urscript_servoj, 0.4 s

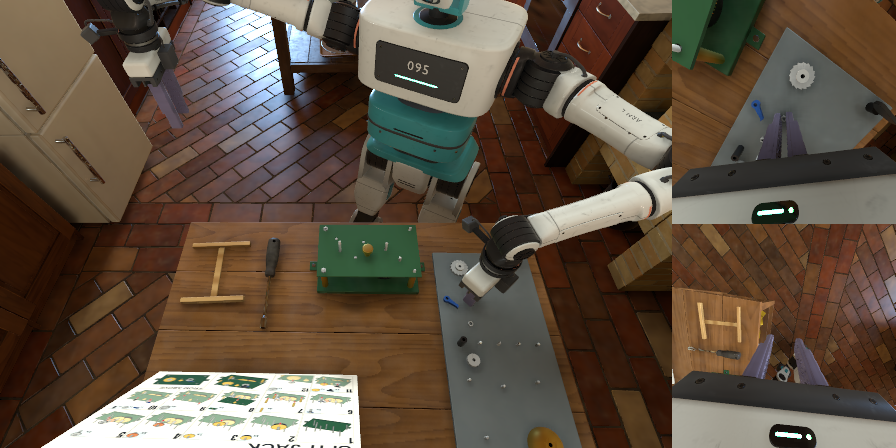R joints 132 62 -112 81 -74 108 -101, 450 -441 280, 0 0 -100, -88 -48 0, 40. L joints 98 61 -110 111 -91 77 -63, 421 299 22, 0 0 -100, -93 37 0, 9. Torso joints 372. Base. Camera 844 210 812, -47 -30 -83, -49 87 -3
servoj([2.3045, 1.0875, -1.9566, 1.4077, -1.2889, 1.8924, -1.7652]) # right
rq_move(175) # right
servoj([1.7056, 1.0711, -1.9181, 1.9299, -1.5893, 1.3359, -1.0961]) # left
rq_move(237) # left
set_torso([0.372])
set_base([0.000, 0.000, 0.0000])

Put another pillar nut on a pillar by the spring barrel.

servoj([1.7437, 1.0655, -1.8876, 1.9550, -1.5536, 1.3886, -1.0715]) # left
rq_move(254) # left
